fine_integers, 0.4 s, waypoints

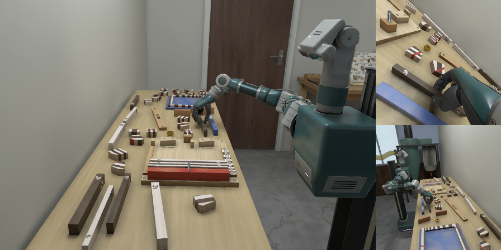R 366 -633 851, 0 0 -100, 99 10 0, 12, tips 15 31 124, 24 59 125, 6 58 126, -10 40 66, -21 39 60. Base. Camera 455 827 1316, -2 -95 -32, -100 1 3
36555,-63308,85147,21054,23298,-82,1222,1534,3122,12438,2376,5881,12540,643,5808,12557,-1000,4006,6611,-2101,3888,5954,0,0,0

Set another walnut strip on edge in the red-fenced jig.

36725,-62971,89781,20929,23366,41,0,1645,4659,12020,2253,5059,12336,557,5161,12250,-994,3998,6087,-2015,3943,5557,6,-2,3
